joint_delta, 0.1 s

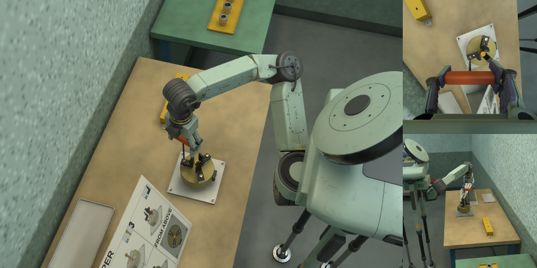R joints 72 119 -62 113 -52 102 159, 586 -33 220, -1 -3 -100, -95 30 0, 78. Torso joints 619. Base. Camera 349 616 1351, 14 -52 -84, -96 -29 1

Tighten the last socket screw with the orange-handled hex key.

R489485512496491519426490 B500500500
